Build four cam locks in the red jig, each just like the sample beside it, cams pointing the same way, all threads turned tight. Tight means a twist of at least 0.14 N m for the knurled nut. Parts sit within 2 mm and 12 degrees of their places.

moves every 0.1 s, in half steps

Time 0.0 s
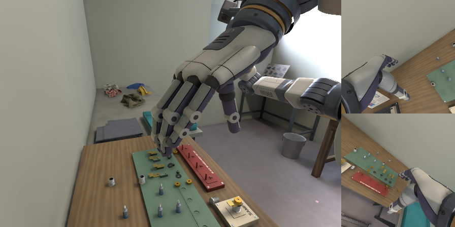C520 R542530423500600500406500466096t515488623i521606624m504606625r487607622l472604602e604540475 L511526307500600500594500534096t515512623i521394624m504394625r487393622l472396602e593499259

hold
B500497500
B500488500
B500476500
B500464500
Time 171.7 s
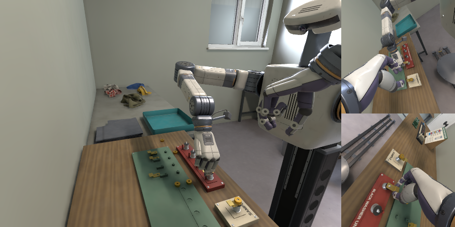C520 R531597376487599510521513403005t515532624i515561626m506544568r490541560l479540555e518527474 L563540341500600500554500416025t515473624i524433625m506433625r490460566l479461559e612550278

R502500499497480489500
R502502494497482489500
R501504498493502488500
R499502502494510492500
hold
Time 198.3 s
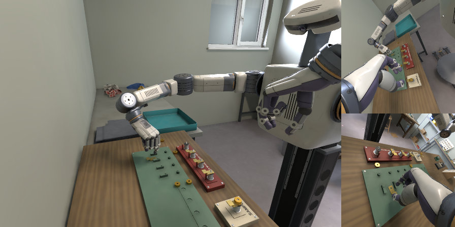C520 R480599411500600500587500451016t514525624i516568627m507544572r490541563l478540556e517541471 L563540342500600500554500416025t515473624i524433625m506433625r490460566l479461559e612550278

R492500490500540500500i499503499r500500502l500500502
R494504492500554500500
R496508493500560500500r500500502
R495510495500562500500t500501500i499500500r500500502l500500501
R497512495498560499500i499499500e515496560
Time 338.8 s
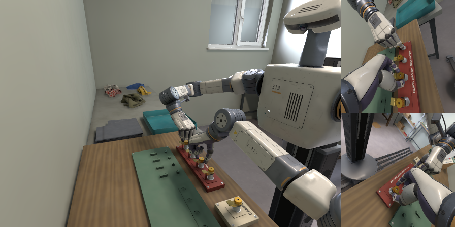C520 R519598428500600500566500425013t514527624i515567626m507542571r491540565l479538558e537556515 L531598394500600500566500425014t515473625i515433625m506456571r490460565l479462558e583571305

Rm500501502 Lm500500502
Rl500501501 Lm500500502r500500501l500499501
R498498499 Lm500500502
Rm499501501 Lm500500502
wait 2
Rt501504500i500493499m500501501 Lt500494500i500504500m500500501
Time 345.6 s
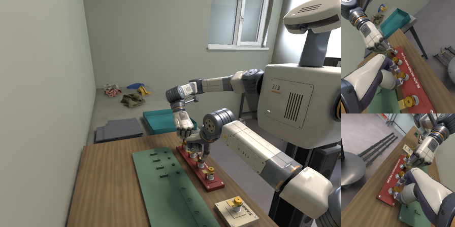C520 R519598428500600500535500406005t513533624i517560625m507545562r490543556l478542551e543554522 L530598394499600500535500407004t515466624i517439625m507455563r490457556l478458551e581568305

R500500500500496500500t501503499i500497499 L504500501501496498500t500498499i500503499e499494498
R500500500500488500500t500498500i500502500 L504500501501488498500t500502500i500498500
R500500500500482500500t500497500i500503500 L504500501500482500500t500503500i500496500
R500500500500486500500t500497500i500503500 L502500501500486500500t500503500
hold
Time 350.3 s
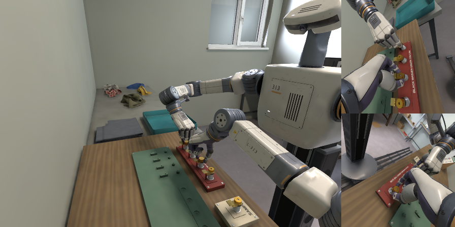C520 R519598428500600500566500425007t515531625i515564625m506543574r490540566l479539559e537556515 L531598394500600500566500425009t516471624i516436625m506456574r490459566l478461560e582568304

R502502501500506500500t500505500i500495500 L502502501500506500500t500497500i500504500
R502500501500512500500t500501499i500498499 L500500500500512500500i500504500e499490496
R500500500500520500500t501508497i501492497m500500499r500501499l500500499 L500500500500518500500t500497501i499500500
R500502500500526500500t503516494i503485494m500500497r500500497l501500497 L500500500500526500500t500498500i501504499
R500500500500530500500t503521493i503482494 L500500500500530500500t500491497i502511496m500500498r500500498l501500498
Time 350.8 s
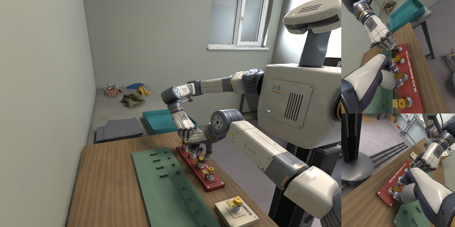C520 R519598428500600500554500416004t514533624i516561625m506543572r490540564l479539557e539555518 L531598394500600500554500416007t516469625i515438626m506456574r490459566l478461560e582567304

R500500500500530500500m500500497r500500497l501501497 L500500500500530500500t501484494i503519493m500500497r500500497
R500500500500530500500m500500497r500500497l501501497 L500500500500530500500t501482494i503520493m500500497l501500497
R500500500500530500500i503482493m500500497r500500497 L502498501500530500500t500485495i503517494m500500497r500500497
R500500500500530500500t506519493m500500497r500500497l500500498e515484521 L502498501500530500500t500484494i503519493m500500497r500500497l501500497
R500500500500530500500 L502500501500530500500t500483494i504520493m500500497
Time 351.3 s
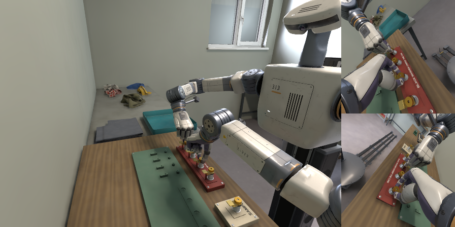C520 R519598428500600500531500405004t512533624i517561625m507543568r490540560l479540554e543553523 L530598394499600500531500405004t517467623i515439625m506456570r490459561l479461556e581566304

R500498500500528500500m500500497r500501497l500500498 L502500501500530500500m500500497r500500497l500500498
R500500500500526500500 L504500501500528500500m500500497l500500498
R499500502500524500500t508519494m500500497l500501499 L506500502499524498500
R499500502499522502500 L504500501499520498500i502520492m500500497r499499498l500499498
Rt510519493m500501498r499501499l500501499 L502500501500512500500
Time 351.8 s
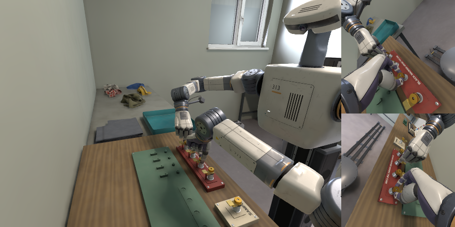C520 R519598428500600500511500401004t511533624i517561625m507544564r490541557l479541552e546551526 L530598395500600500511500401004t516467624i518439626m506456565r490459558l479460553e578566307

L502500501500506500500
R500500500500502500500 Lm500499498r500499498l500499499
Ri501483494m500501499r500502499l500501500
hold
Rt510520493
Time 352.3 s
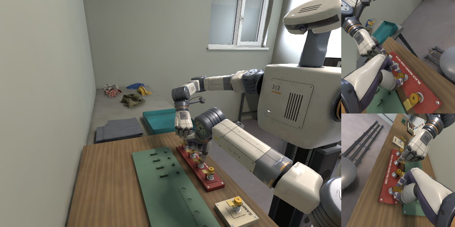C520 R519598428500600500510500400005t513533624i515561625m507545562r490543556l478542551e546551527 L531598395500600500509500400005t516467624i518439626m506455563r490458556l478459551e578566307

R500500500500498500500t505510497i502491497r500499500 L502500501500498500500t501491498i500510497
Rt499500500i501500500l500499500 L500500500500496500500t500499500i500500501
R500500500500480500500t499498500i501502500 L500500500500478500500t500502500i500498500
R500500500502450501500t499496500i500504500 L501500498498450499500t500504500i501496500
R500500500502426501500 L501502498500426500500
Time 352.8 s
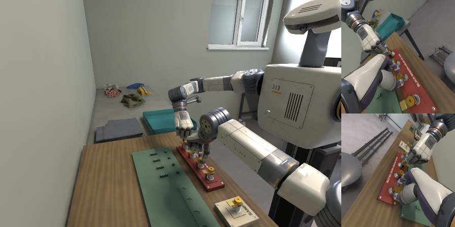C520 R519598428500600500532500405010t512530624i516564625m507545562r490542556l478541551e544552524 L531598394500600499532499405010t516471624i518436626m506455563r490458556l478459551e580566305

R501500498500418500500 L501502498500418500500
R501500498500416500500t502498500m500499505r500498503l500500503 L502500501500416500500t500501500i499498500m500501505r500501504l500501503
R500500500500416500500i499501500m500498507r500499506l501499503 L500498500500416500500t499501500i497499499m500500506
R498500499501434498500t502498500m500498507l501498504e462506448 L499498502501432502500m500500506r500501507l501503504
R498500499501466498500m500500505r500500504l501498503 L500500500501464502500m500500506l501501505
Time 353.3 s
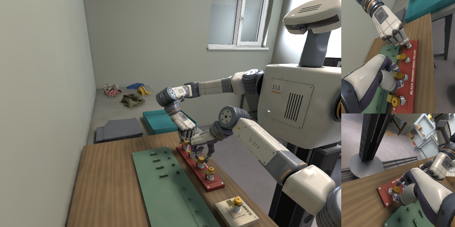C520 R519598428500600500582499443012t514527624i515566625m507543569r490541562l478539555e534557511 L531598394499600500583500444013t515472624i516434625m506455569r490460562l479461555e581568305

Rm500500502 L500500500t500501500m500501504r500500504
Rm500500502r500500502l500500502 Li499500500m500501504r500500502
Lm500500502r500500502l500500502
R500500500t501504500i500496500m500500503r500500503l500500503 Lt500496500i500504500m500500502
Li500504500
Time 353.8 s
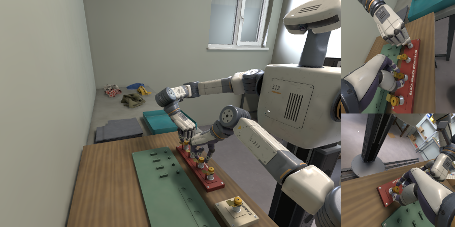C520 R519598428500600500583500445010t515528624i515565625m507543573r490540565l478539558e533557510 L531598394499600500584500445010t515471624i515435625m506456574r490460566l479461560e581569305

R500500500500502500500i500496500 L500500500500502500500i500504500
R500500500500506500500t500503500i499500500 L502500501500508500500t500497500i500505500
R500500500500512500500i500501500 L500500500500512500500t500497500
R500500500500520500500t500501500i500497499 L500500500500518500500t500499500i500503499
R500500500500526500500t501507498i502488497m500500498r500500498l501501499 L500500500501526498500t500492498i501509497m500500498r500500498l500500498
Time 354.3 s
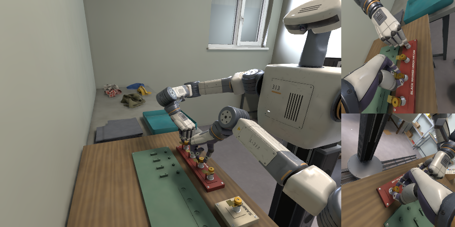C520 R519598428500600500577500436008t515531624i515564625m507543574r490540566l478539559e534556511 L531598394499600500577500437007t515469624i515438626m506456575r490460566l479461560e582568305

R500500500500528500500t502515495i503481494m500500497r500500497l501501497 L500500500501530498500t501486496i502513495m500500497r500500497l501500497
R500500500500530500500t502518494i503481493m500500497 L500500500500530500500t500492498i501507498
R500500500499530502500t502519494m500500497r500500497l501500497 L500500500500528500500t500492498i501509498m500500497r500500497l501499497
R500498500499530502500i503483494m500500497r500500497 L500500500500530500500m500500497r500500497
R500498500500530500500t503518494m500500497l500500498 L500500500500530500500m500500497l500500498
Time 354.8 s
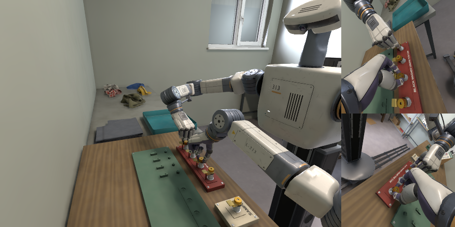C520 R519598428500600500558500419005t514532624i516560625m507543569r490540561l479539555e538555517 L531598394500600500558500419005t517468624i515439626m507456570r490460561l479460555e582566303

R499500502500530500500m500500497r500500497l500500498 L500500500500530500500m500500497r500500497l500500498
R500500500500528500500 L500500500500528500500t498491497i502510496m500500497l500500498
R500500500500526500500t504518494m500500497r500501497l500501498 L501500502500526500500t498489497i502512496m500500497r500499497l500499498
R500500500500522500500 L501500502500524500500t497487496i502514495m500500497l500499498
R499500502500518500500 L502500501500520500500t497485495i503516494m500500497
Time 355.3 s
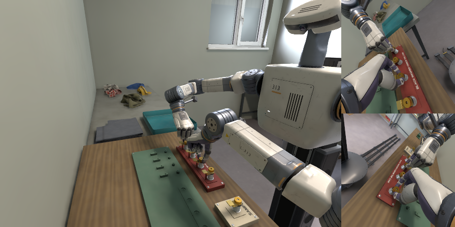C520 R519598428500600500539500408005t513532624i516560625m507543565r490541558l479541552e542554521 L531598394499600500539500408005t518468624i515439625m507456565r490459557l478459552e581565304

R500498500500512500500t505518494m500501498r499501498l500501499 L500500500500512500500t497483494i503518493m500500497r499499499l500499499
Lt498482493i504520492m500499498l500499499
R500500500 Lt497482493r500499499
Rt506518494m500501499r500502499l500501499 Lr500499499
hold
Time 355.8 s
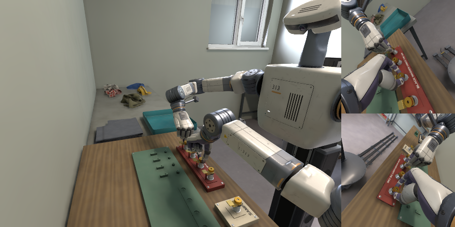C520 R519598428500600500535500406005t513532624i516560625m507545563r490543556l478542551e543554522 L530598394499600500536500407005t518467624i517439625m507455563r490457556l478458551e581565304

Ri502484494 Lt497483494i502519493
Rt503508498i501492498r500499500 Lt498492497i500509497
R500500500499498502500t500499500i500501500m500499500l500499501 L502500501500498500500t500501500i500499500
R500500500499490502500t500498500i500502500 L502500501500492500500t500502500i501498500e501492496
R500500500500482500500t500496500i500503500 L500500500500484500500t500504500i501496500
R500500500501484498500 L500500500500484500500
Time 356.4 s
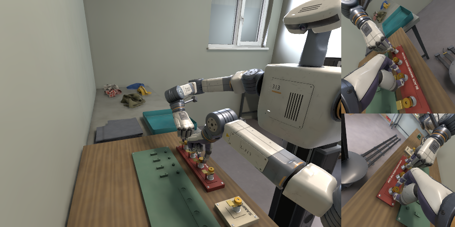C520 R519598428500600500542500409010t513529624i516563625m507544563r490542556l478541552e542554521 L531598395499600500542500409010t518471624i517436625m507455563r490457556l478458551e581564303

R500500500500490500500 L498500499500490500500t500501500
Rt501499500i499502500m500499505r500500503l500500502 Lt499501500i499499500m500501505r500502504l500502504
R500500500500500500500t502499500i499502500m500499506r500499503l501498505 Lt498501500i499499500m500501506r500501504l500501503
Ri499502500m499500506r500498507l501499503 Li499499500m500500506r500500505l501502506
R500500500t502504500i500496500m499500508r500498508l501498506 Lt498497500i499504500m499501507r500501507l501501506
